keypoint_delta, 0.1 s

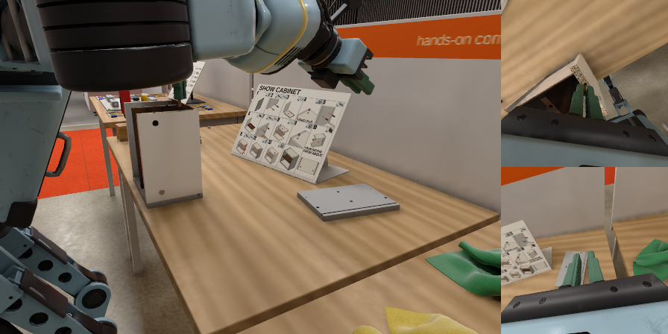R 208 56 616, 72 50 48, 56 0 -83, 14. L -171 95 801, 0 100 0, -28 0 -96, 6. Base. Camera 1139, 0 33 94, 100 -1 0

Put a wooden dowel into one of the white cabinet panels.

R500500500 L500507498501499507497499495 B500500500
